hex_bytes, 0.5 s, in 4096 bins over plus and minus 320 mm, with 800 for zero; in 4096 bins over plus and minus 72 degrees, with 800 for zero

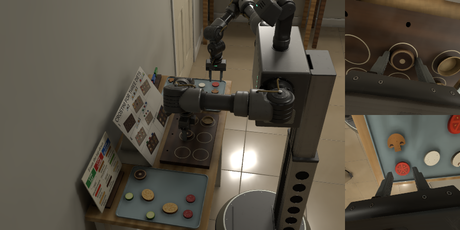R 177 1300 1819, 0 100 0, -99 0 11, 47. L 0 1308 1391, 0 100 0, 29 0 96, 62. Base. Camera 1346, -3 65 76, 100 5 0

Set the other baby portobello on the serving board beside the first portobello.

8008008008008008009298446E772680B81686B704800800800
